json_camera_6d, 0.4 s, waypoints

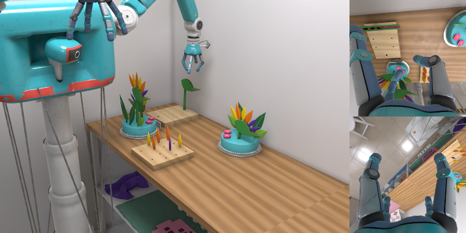R -192 -210 891, 1 93 37, 83 -21 52, 126, tips 0 -73 123, 72 0 123, 0 72 123, -72 0 123. L 88 -232 1739, 0 92 40, 97 9 -21, 35, tips 0 24 123, 96 0 109, 0 -24 123, -96 0 109. Base. Camera 738, -1 -93 -37
{"right": {"position": [-0.192, -0.210, 0.891], "rotation": [-0.562, -0.305, 0.769, 0.827, -0.213, 0.520], "gripper": 0.126, "thumb": [0.000, -0.073, 0.123], "index": [0.072, 0.000, 0.123], "middle": [0.000, 0.072, 0.123], "ring": [-0.072, 0.000, 0.123]}, "left": {"position": [0.088, -0.232, 1.739], "rotation": [0.232, -0.389, 0.892, 0.973, 0.094, -0.212], "gripper": 0.035, "thumb": [0.000, 0.024, 0.123], "index": [0.096, 0.000, 0.109], "middle": [0.000, -0.024, 0.123], "ring": [-0.096, 0.000, 0.109]}, "base": [0.000, 0.000, 0.000]}

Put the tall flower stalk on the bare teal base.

{"right": {"position": [-0.192, -0.210, 0.891], "rotation": [-0.562, -0.306, 0.769, 0.827, -0.212, 0.520], "gripper": 0.126, "thumb": [0.000, -0.073, 0.123], "index": [0.072, 0.000, 0.123], "middle": [0.000, 0.072, 0.123], "ring": [-0.072, 0.000, 0.123]}, "left": {"position": [0.079, -0.222, 1.844], "rotation": [-0.263, -0.399, 0.878, 0.965, -0.094, 0.246], "gripper": 0.035, "thumb": [0.000, 0.024, 0.123], "index": [0.096, 0.000, 0.109], "middle": [0.000, -0.024, 0.123], "ring": [-0.096, 0.000, 0.109]}, "base": [0.000, 0.000, 0.000]}
